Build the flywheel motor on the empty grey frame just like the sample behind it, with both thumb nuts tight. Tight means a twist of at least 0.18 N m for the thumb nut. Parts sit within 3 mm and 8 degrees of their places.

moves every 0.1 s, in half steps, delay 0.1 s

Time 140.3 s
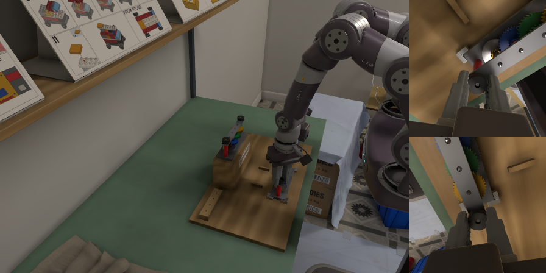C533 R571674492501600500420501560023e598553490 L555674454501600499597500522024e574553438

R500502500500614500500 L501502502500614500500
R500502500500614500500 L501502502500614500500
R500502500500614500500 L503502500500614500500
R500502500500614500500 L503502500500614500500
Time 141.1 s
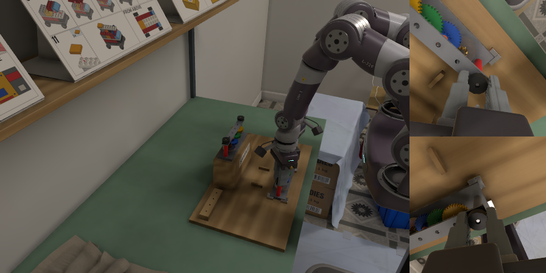C533 R571674492501600500568500573023e598554490 L555674455501600499512499401024e574553438

R501502502500606500500 L503502500500606500500
R501502502500568500500 L503502500500568500500
L503502500500526500500
hold
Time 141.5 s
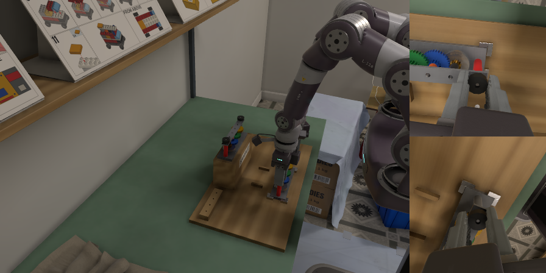C533 R571674492501600500598500520023e598554490 L555674455501600499453500412024e574553438

hold
R501502502500500500510 L500502500500500500510
R501502502500500500508 L500502500500500500507
L501502502
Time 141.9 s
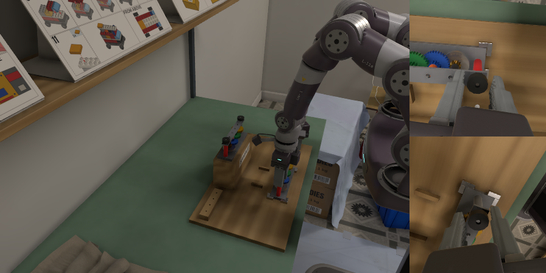C533 R570674492500600500598500520033e598554490 L555674455501600500452500412033e574553438

hold
R503500500501492502500 L502502499500492500500
R503500500501452502500 L502502499500452500500
R500502500500410500500 L502502499500410500500
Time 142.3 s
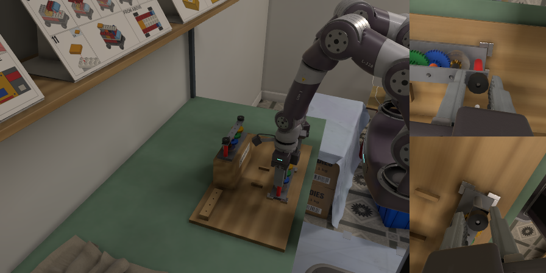C533 R571674492500600500598500522031e598553490 L555674455501600499454500411031e574553438

R500502500500390500500 L502502499500390500500
R502502499500386500500 L500500500500386500500
R502502499500384500500e503500497 L500500500498384501500e492492509
R502502499500384500500 L502502499498384501500
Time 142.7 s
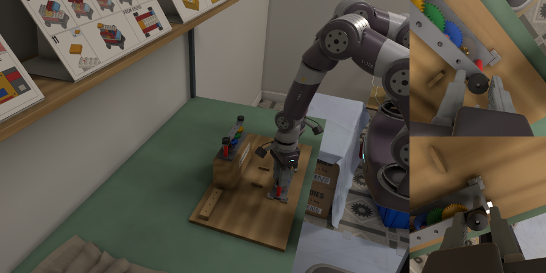C533 R571674492500600500549500587031e598553490 L555674455501600500535500406031e574553438

R500502500500384500500 L502502499500384500500
R503502500500386500500 L502502499500386500500
R502500499500386500500 L500500500500386500500
R502500499501384502500 L501502502500384500500
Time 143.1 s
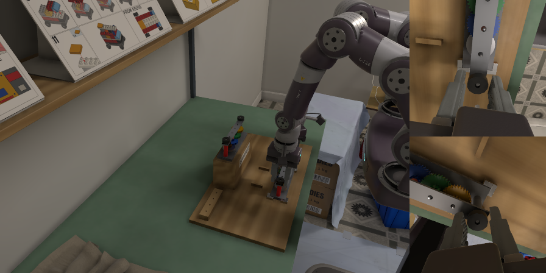C533 R571674492501600500467501595031e598554490 L555674455501600499593499464031e573552439

R500502500501384502500 L502502499500384500500
R502502499500386500500 L502500499500384500500
R502502499500386500500 L502500499500386500500
R500502500500386500500 L503502500500386500500
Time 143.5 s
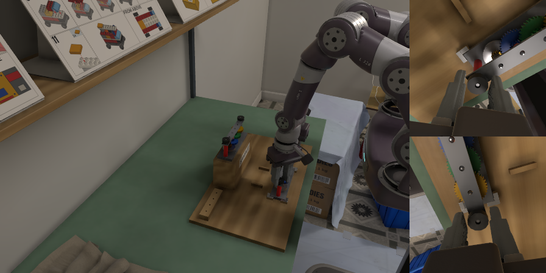C533 R571674492501600500408501538031e598554490 L555674455500600500588500547031e573552439

R500502500500384500500 L503502500500384500500
R500500500500384500500 L500502500500384500500
R502500499500386500500 L500502500500386500500
R502502499500388500500 L503502500500388500500
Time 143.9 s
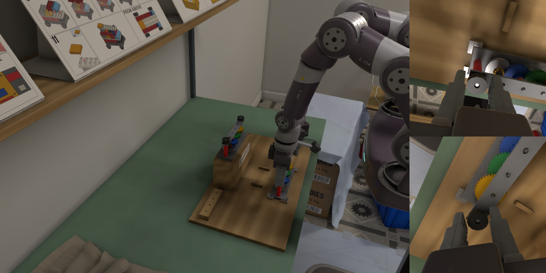C533 R570674492501600500410501456031e598554490 L555674455500600499524500597031e573552439

R503502500500398500500 L503502500500398500500
R501502502498416501500 L502500499501416502500
R500502500498442501500 L502500499501442502500
R502502499500466500469 L502502499500466500469
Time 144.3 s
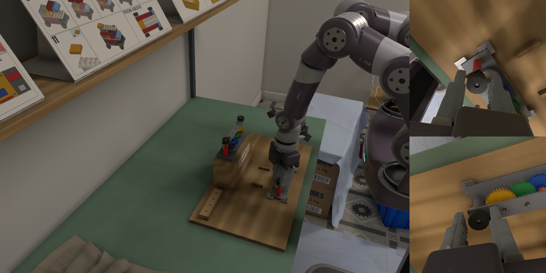C533 R571674492501600500458500409031e598554490 L555674455500600500457500590031e573552439

R502502499500484500500 L500502500500486500500
L500502500500496500500
hold
R501502502500510500500 L500502500500508500500
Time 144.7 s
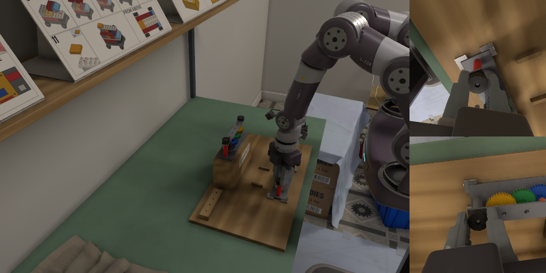C533 R571674492501600500469500405024e598554490 L555674455500600500447500585023e573552439

R501502502500548500500 L500502500500548500500
R501502502501588502500 L500502500500588500500
R501502502501610502500 L502502499500608500500
R500502500500616500500 L502502499500614500500
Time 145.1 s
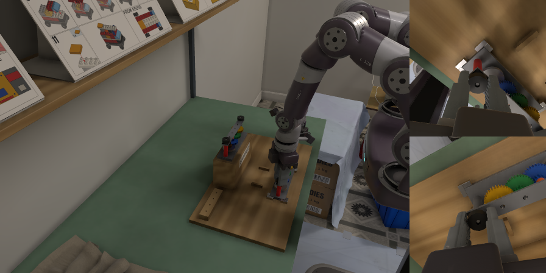C533 R571674492500600500432500427024e598554490 L555674455500600500488500599023e573552439

R500502500500616500500 L500502500500614500500
R500500500500614500500 L500502500498614501500
R501500502500614500500 L500502500498614501500
R501500502500614500500 L500502500498614501500
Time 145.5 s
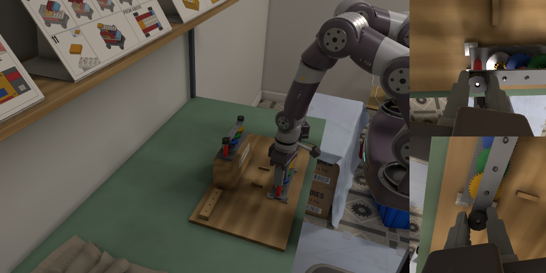C533 R571674492500600500400500502024e598554490 L555674455500600500566500575023e573552438

R500500500500614500500 L501502502498614501500
R500500500500614500500 L501502502498614501500
R500500500500614500500 L501502502500614500500
R501500502500614500500 L501502502500614500500
